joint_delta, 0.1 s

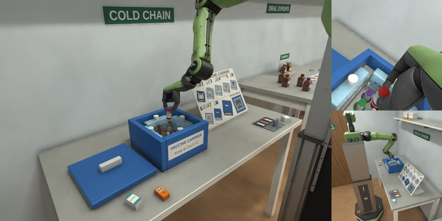R joints -63 82 117 -69 151, 245 -519 216, 16 -9 -98, 22 -97 13, 8, tips 15 30 124, 15 61 125, 7 45 63, -11 43 56. Torso joints 927. Base. Camera 711 138 548, -52 -76 -39, -82 58 -4

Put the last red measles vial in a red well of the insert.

R490510500502515492t501510497i501490497m500500500r500500500 B500500523
